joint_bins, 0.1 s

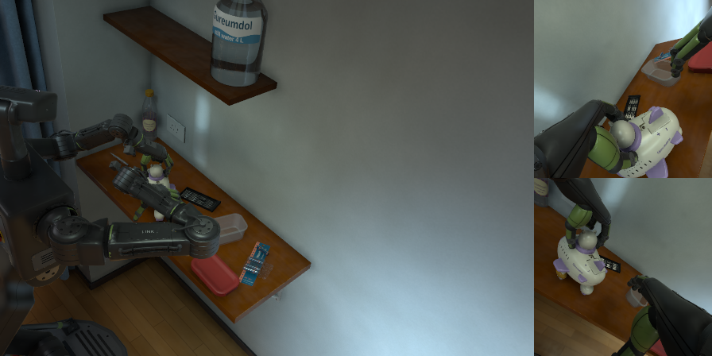R joints 91 39 -87 140 55 -97 100, 372 -92 157, 2 4 -100, 100 -2 1, 96, tips 14 -26 114, 21 121 114, 4 121 116, -13 122 112, -28 117 92. L joints 54 26 -42 114 46 -93 29, 485 65 154, 3 -3 -100, -86 50 -4, 48, tips 16 -13 125, 24 -78 126, 6 -75 124, -10 -43 56, -22 -42 50. Torso joints 399. Base. Camera -292 -1062 1271, 61 49 -62, 71 -70 14

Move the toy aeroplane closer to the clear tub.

128 128 128 128 128 128 128 255 128 128 128 128 128 128 128 128 128 128 128 128 128 128 128 128 128 128 128 128 128 128 171 128 134 128 128 123 128 128 120 128 128 129 129 128 130 130 128 128 128 128
